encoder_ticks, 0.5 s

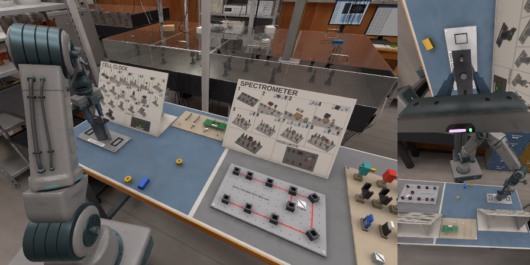R joints -12 28 24 92 -13 62 -36, 526 256 126, 1 0 -100, 97 -26 1, 47. Torso joints 494. Base. Camera -78 -333 595, 77 16 -62, 19 -98 -1
1913,2372,2316,3098,1902,2748,1638,47,494,0,0,2048

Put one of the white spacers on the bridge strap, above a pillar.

1942,2328,2314,3087,1925,2798,1626,47,494,0,0,2048
